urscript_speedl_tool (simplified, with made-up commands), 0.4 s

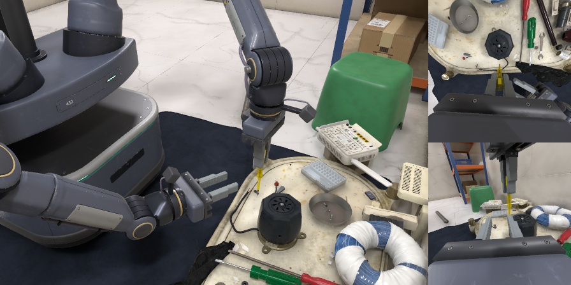R 30 569 641, 85 4 52, 52 1 -85, 35. L 104 510 651, 0 100 0, -54 0 -84, 13. Camera 790, 0 58 81, 100 0 0

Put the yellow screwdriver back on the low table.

right: speedl(in_tool([0.008, -0.007, -0.007, 0.05, 0.06, -0.01]), a=5)
right: rq_move(175)
left: speedl(in_tool([-0.063, 0.013, 0.047, -0.01, 0.01, 1.49]), a=5)
left: rq_move(255)
